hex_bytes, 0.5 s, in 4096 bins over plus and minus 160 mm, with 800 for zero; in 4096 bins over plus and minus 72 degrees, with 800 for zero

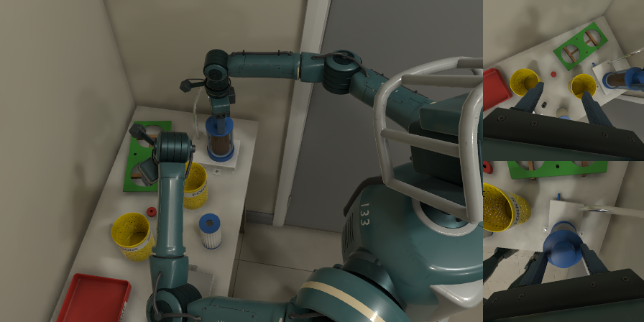R -58 931 773, -1 100 0, -19 0 98, 64. L -185 841 540, -28 91 32, 75 0 66, 74. Base. Camera 1106, 1 83 56, 100 -1 0

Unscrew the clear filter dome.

80080A7E580E7E77F3E9B80080080080080080053C800800800
